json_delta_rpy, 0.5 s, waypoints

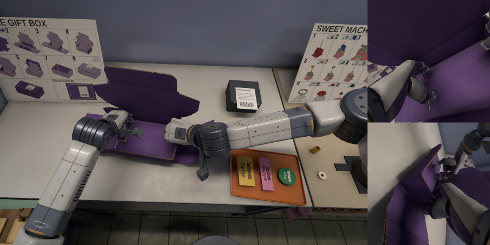R 593 32 37, 47 -20 -86, 42 91 2, 0, tips 13 39 124, 25 51 125, 6 50 123, -10 43 56, -22 42 50. L 664 206 29, 1 0 -100, -95 32 -1, 48, tips 17 -19 124, 25 -87 126, 6 -79 127, -10 -41 66, -22 -39 59. Camera 314 118 631, 47 -18 -87, -31 -95 3

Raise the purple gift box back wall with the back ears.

{"right": {"position": {"x": 2.8, "y": -2.9, "z": -14.5}, "rotation": {"roll": -0.5, "pitch": 1.1, "yaw": -0.2}, "thumb": {"thumb_x": 6.8, "thumb_y": 36.6, "thumb_z": -19.3}, "index": {"index_x": -5.9, "index_y": -17.8, "index_z": -9.4}, "middle": {"middle_x": -1.5, "middle_y": -12.6, "middle_z": -6.3}, "ring": {"ring_x": -0.1, "ring_y": 0.2, "ring_z": -0.2}, "little": {"little_x": 0.6, "little_y": -0.8, "little_z": 0.4}}, "left": {"position": {"x": 55.6, "y": 65.2, "z": 68.7}, "rotation": {"roll": -6.5, "pitch": -11.5, "yaw": 13.8}, "grip": 0.44, "thumb": {"thumb_x": -2.2, "thumb_y": 0.8, "thumb_z": 0.0}, "index": {"index_x": -2.0, "index_y": 11.1, "index_z": -0.5}, "middle": {"middle_x": 0.0, "middle_y": 2.6, "middle_z": -1.0}, "ring": {"ring_x": 0.0, "ring_y": 0.0, "ring_z": -0.3}, "little": {"little_x": 0.4, "little_y": 0.0, "little_z": -0.5}}}
